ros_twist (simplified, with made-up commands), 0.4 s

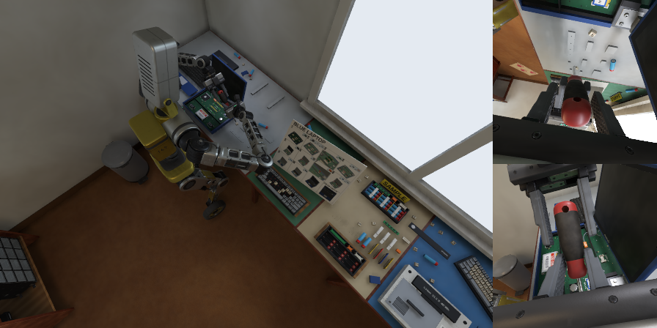R 371 55 183, 0 93 -37, 100 0 1, 28. L 370 88 207, 0 -72 -69, 100 0 0, 50. Base. Camera -53 -726 1268, 23 34 -91, 79 -61 -2

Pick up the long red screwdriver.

right_twist: {linear: {x: 0.000, y: 0.000, z: 0.000}, angular: {x: 0.00, y: 0.00, z: 0.00}}
right_gripper: {position: 0.000}
left_twist: {linear: {x: 0.000, y: -0.001, z: -0.001}, angular: {x: 0.00, y: -0.01, z: 0.00}}
left_gripper: {position: 0.001}
cmd_vel: {linear: {x: 0.000, y: 0.000}, angular: {z: 0.000}}
